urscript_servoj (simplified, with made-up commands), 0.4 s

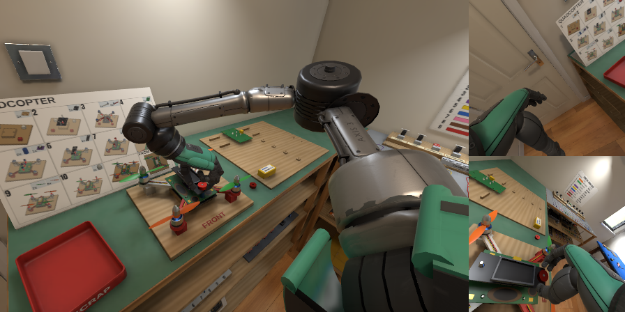R joints 125 48 -122 105 92 -115 161, 444 -312 966, -3 -8 -100, -37 -93 9, 32, tips 15 24 124, 24 70 125, 7 71 125, -10 41 65, -21 39 59. L joints 53 76 -15 130 75 -93 42, 432 286 1086, 1 0 -100, -100 1 -1, 96, tips 15 12 123, 21 -106 124, 4 -106 125, -13 -107 122, -28 -104 102. Torso joints 230. Base. Head -46 26. Camera 128 -66 1303, 56 -64 -52, -71 -70 10
right: servoj([2.1842, 0.8348, -2.1332, 1.8330, 1.5992, -2.0018, 2.8046])
right: rq_move(171)
right: set_thumb([0.015, 0.024, 0.124])
right: set_index([0.024, 0.070, 0.125])
right: set_middle([0.007, 0.071, 0.125])
right: set_ring([-0.010, 0.041, 0.065])
right: set_little([-0.021, 0.039, 0.059])
left: servoj([0.9202, 1.3237, -0.2575, 2.2761, 1.3006, -1.6306, 0.7366])
left: rq_move(0)
left: set_thumb([0.015, 0.012, 0.123])
left: set_index([0.021, -0.106, 0.124])
left: set_middle([0.004, -0.106, 0.125])
left: set_ring([-0.013, -0.107, 0.122])
left: set_little([-0.028, -0.104, 0.102])
set_torso([0.230])
set_base([0.000, 0.000, 0.0000])
set_head([-0.7984, 0.4555])

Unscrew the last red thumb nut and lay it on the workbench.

right: servoj([2.1825, 0.8354, -2.1326, 1.8337, 1.5974, -2.0001, 2.8023])
right: rq_move(200)
right: set_thumb([0.015, 0.029, 0.124])
right: set_index([0.024, 0.065, 0.125])
right: set_middle([0.007, 0.061, 0.125])
right: set_little([-0.020, 0.039, 0.059])
set_head([-0.7958, 0.4548])
